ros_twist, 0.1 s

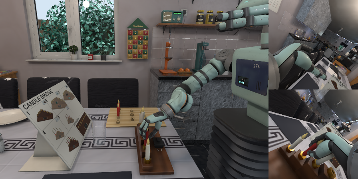R 554 93 115, 33 9 -94, 91 23 34, 10, tips 12 28 104, 20 51 105, 5 52 104. L 457 357 504, 85 -51 -15, -52 -85 -4, 81, tips 13 10 103, 18 -89 104, 3 -89 105. Base. Camera 637 672 464, -5 -96 -26, -100 5 2

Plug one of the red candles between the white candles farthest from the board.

right_twist: {linear: {x: 0.002, y: 0.000, z: -0.005}, angular: {x: 0.00, y: 0.00, z: 0.00}}
right_gripper: {position: 0.000}
right_thumb: {thumb_x: 0.002, thumb_y: -0.013, thumb_z: 0.004}
right_index: {index_x: 0.000, index_y: 0.000, index_z: 0.000}
right_middle: {middle_x: 0.000, middle_y: 0.000, middle_z: 0.000}
left_twist: {linear: {x: 0.000, y: 0.000, z: 0.000}, angular: {x: 0.00, y: 0.00, z: 0.00}}
left_gripper: {position: 0.081}
left_thumb: {thumb_x: 0.000, thumb_y: 0.000, thumb_z: 0.000}
left_index: {index_x: 0.000, index_y: 0.000, index_z: 0.000}
left_middle: {middle_x: 0.000, middle_y: 0.000, middle_z: 0.000}
cmd_vel: {linear: {x: 0.000, y: 0.000}, angular: {z: 0.00}}
